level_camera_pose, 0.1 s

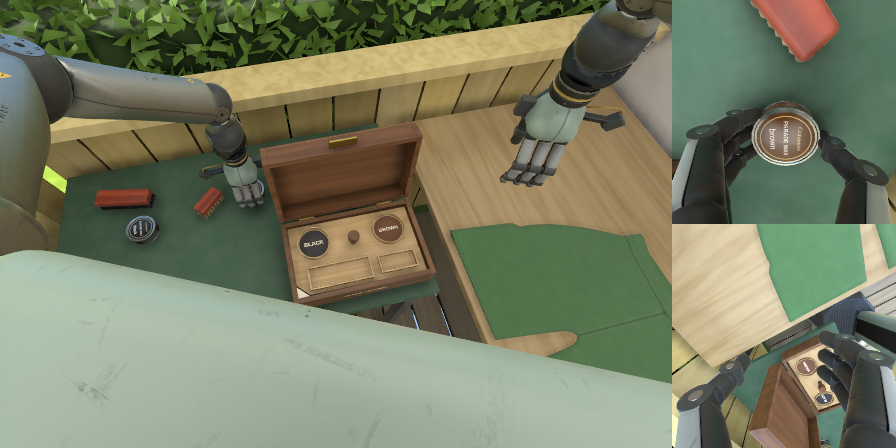R 342 494 379, 0 100 -1, -20 -1 -98, 78, tips 0 -49 145, 23 47 147, 0 47 147, -23 47 147. L -235 768 476, 0 100 0, -22 0 97, 68, tips 0 45 145, 23 -33 147, 0 -40 146, -23 -34 147. Base. Head 12 64. Camera 795, 0 90 44, 100 0 0
R585623345500600499480499402078t500500500i500500500m500500500r500500500 L441692369500600500478500597068t500500500i500500500m500500500r500500500 B500500500 E500500

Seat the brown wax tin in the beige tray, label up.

L441686369500600500478500597053t500476496i500514497m500512499r500515497 E501500
